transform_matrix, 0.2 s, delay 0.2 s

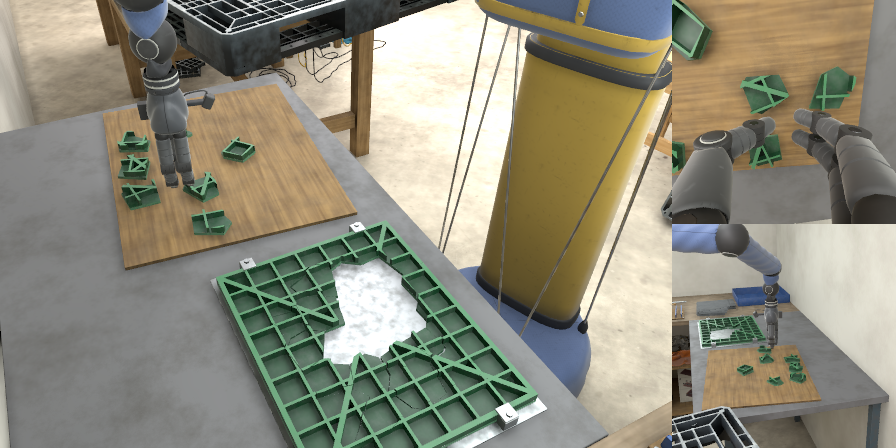R 739 -428 87, 0 1 -100, 58 82 1, 22, tips 0 -23 177, 15 22 178, -15 22 178. Base. Camera 1216 430 754, -55 -52 -65, -68 73 0
matrix: -0.815 0.579 0.002 0.739 0.579 0.815 0.006 -0.428 0.002 0.006 -1.000 0.087; gripper: 0.022; thumb: 0.000 -0.023 0.177; index: 0.015 0.022 0.178; middle: -0.015 0.022 0.178
base: 0.000 0.000 0.000

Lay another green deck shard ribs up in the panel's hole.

matrix: -0.781 0.624 0.003 0.727 0.624 0.781 0.001 -0.531 -0.001 0.003 -1.000 0.087; middle: -0.015 0.022 0.179
